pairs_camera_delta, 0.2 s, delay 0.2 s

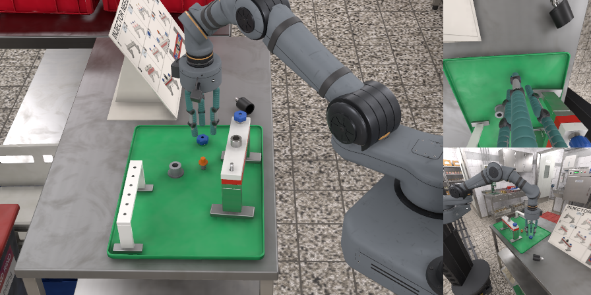R -46 -52 1691, 2 77 64, 79 -40 46, 38. Camera 1090, -3 -77 -63

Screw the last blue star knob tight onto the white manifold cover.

position x=-3 y=+22 z=+21 rotation rx=-0.3 ry=-8.5 rz=-7.5
